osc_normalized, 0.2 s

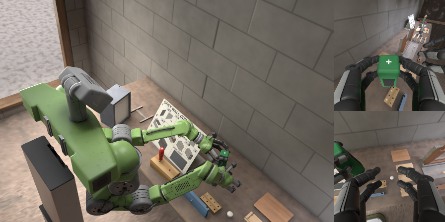R 551 -399 1188, 69 -12 -71, -17 -99 0, 37, tips 18 -27 147, 18 26 147, -18 27 147, -18 -26 147. L 628 -288 1195, 43 -79 -43, -87 -49 3, 35, tips 19 24 146, 18 -27 146, -18 -26 146, -18 25 146. Base. Camera -278 -740 2340, 53 52 -67, 75 -66 8

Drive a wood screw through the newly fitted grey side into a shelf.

[-0.002, -0.005, -0.001, 0.000, 0.000, 0.000, 0.40, 0.000, 0.000, 0.000, 0.000, 0.000, 0.000, 0.000, 0.000, 0.000, 0.000, 0.000, 0.000, -0.034, -0.125, -0.363, 0.009, -0.005, 0.006, 0.69, 0.000, 0.000, 0.000, 0.000, 0.000, 0.000, 0.000, 0.000, 0.000, 0.000, 0.000, 0.000, 0.000, 0.000, 0.000]
